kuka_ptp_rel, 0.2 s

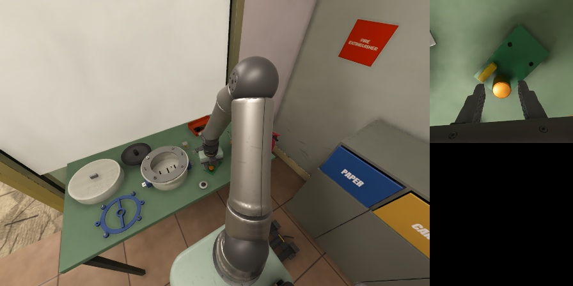R joints 35 31 21 127 -26 26 22, 419 -113 35, -1 0 -100, -26 -97 0, 44. Torso joints 512. Base. Camera 2 110 723, 59 -34 -73, -50 -86 0

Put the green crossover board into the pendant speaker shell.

PTP_REL {A1 -0.65, A2 0.84, A3 -0.75, A4 -0.07, A5 -0.54, A6 -0.82, A7 0.49}
